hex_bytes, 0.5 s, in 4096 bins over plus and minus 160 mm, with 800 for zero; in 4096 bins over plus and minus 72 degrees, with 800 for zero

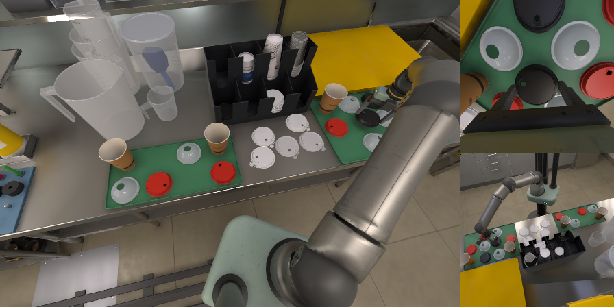R 581 617 532, -7 100 3, 89 8 -46, 87. Base. Head 20 60. Camera 671, 0 87 50, 100 0 0

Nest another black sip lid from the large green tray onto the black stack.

6DC5AC3C981781A871414800800800800800
